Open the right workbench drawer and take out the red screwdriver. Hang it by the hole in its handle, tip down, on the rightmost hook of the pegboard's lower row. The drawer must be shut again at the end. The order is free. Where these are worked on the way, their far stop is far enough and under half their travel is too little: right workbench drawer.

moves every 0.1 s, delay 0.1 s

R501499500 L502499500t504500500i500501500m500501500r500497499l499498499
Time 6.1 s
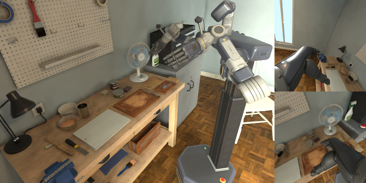C531 R522615586439571465482530594096t515488623i521606624m504606625r487607622l472604602e573598647 L537577461423555533547513587096t515512623i521394624m504394625r487393622l472396602e613597409

Lt522487500m500515500r498482492l496493496
Lt521478501i501515503m500519501l496495496
L501500501t517461501i502519504m499515502r497483491l497495496
R502500501 Lt508458497i503519503m499518498r498488492l498495496
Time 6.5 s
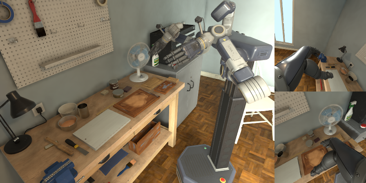C531 R522615586439572465483530594096t515488623i521606624m504606625r487607622l472604602e572598647 L537577461423555533547513587076t534497624i522402626m504409626r486377615l469392600e613597409

Lt504456489i501519501m500518497r499491494
Lt502457482i500519499m501518496l498495496
Lt499462476i499519498m501517495r500498499l498495496
Lt497468472i498518496m501516493l498495496
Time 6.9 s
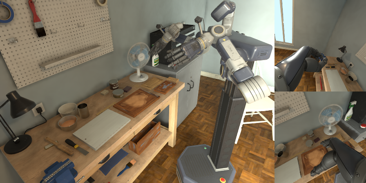C531 R522615586439572465483530594096t515488623i521606624m504606625r487607622l472604602e573598647 L537577461423555533547513587000t540444613i523428628m504429623r484367608l468389598e613597409

Lt497479477i498518495m500516492l498495496
Li498517494m501515491l499496496
Lt500496493i499517492m501513492l499497497
Lt508498494i499512494m501512493l499497497
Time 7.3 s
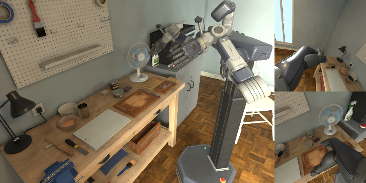C531 R522615586439572465483530594096t515488623i521606624m504606625r487607622l472604602e573598647 L537577461423555533547513587000t538417587i521449622m505449613r484366608l466385594e613597409

Lt512497492i499508494m500511494
Lt511497491i499505495m499508495
L502499500t508496491m500504497
L503499500t505497493i500503496
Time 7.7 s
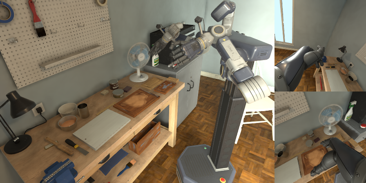C531 R522615586439572465483530594096t515488623i521606624m504606625r487607622l472604602e573598647 L537577461423555533547513587000t550414578i520461614m505462606r484366608l465382592e613597409

Li500503496
L502499501t501499498i500503495
hold
hold
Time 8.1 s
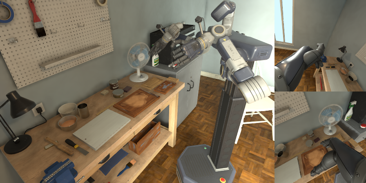C531 R522615586439572465483530594096t515488623i521606624m504606625r487607622l472604602e573598647 L537576461423555533547513587000t554411573i520464608m505462605r484366608l465382592e613597409

hold
Rr500498500
Ri501500500m501500500r500475500l501490505
Ri502500500m502500500r501445484l504460505
Rr502440459l507438484
Rr503460446l506447457
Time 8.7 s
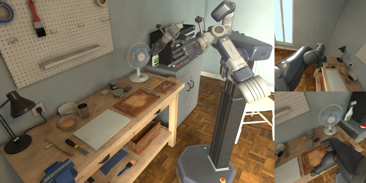C531 R522615586439572465483530594096t515488623i522605624m505606625r488580621l473591608e573598647 L537576461423555533547513587000t554411572i520465607m505462605r484366608l465382592e613597409

Ri501500500r502485464l503474455
Rr501498486l500496471
Rr500500498l500500493
R501500500r500501496l501500496 L502500500
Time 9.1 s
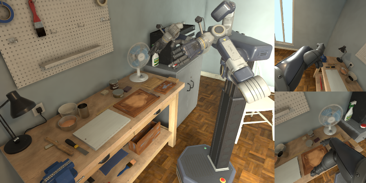C531 R522615586439572465483530594096t515488623i524605624m506606625r490539571l478539563e573598647 L537576461423555533547513587000t554411572i520465607m505462605r484366608l465382592e613597409

R501505500e500506500 L502505500e500506500
R501514500r500500498l501500498e500514500 L501514501e499514500
R501520500r500500499l500501499e500520500 L501520501e499520500
R501522501e500523500 L501522500e500522500
